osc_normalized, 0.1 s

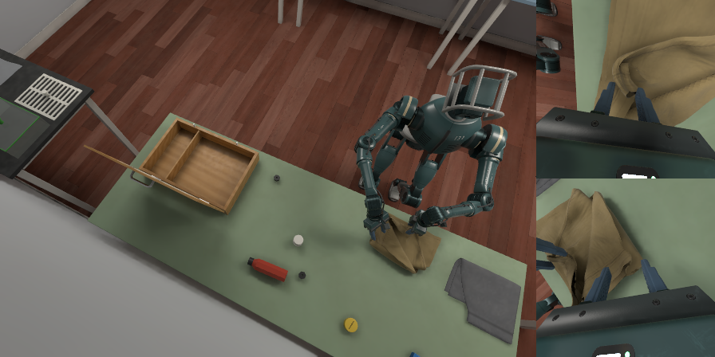R 677 -111 898, 29 49 -82, 86 -51 0, 53. L 569 31 856, 7 -6 -100, 100 1 7, 37. Base. Camera 1166 -438 2235, -36 -19 -91, -43 90 -1

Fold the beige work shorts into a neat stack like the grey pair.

[0.000, 0.000, 0.000, 0.000, 0.000, 0.000, 0.03, 0.000, 0.000, 0.000, 0.000, 0.000, 0.000, 0.45, 0.000, 0.000, 0.000]
